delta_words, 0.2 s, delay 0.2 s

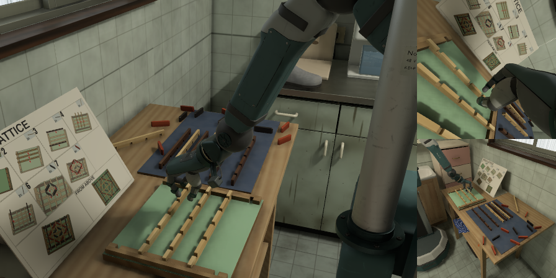R -51 579 849, 2 98 22, -93 -7 37, 6, tips 15 31 124, 16 62 125, 6 43 74. Base. Camera 662, 1 45 89, 100 -1 0

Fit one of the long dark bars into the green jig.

R right 0 close 1t500501500i500500500m500500500 B510500501
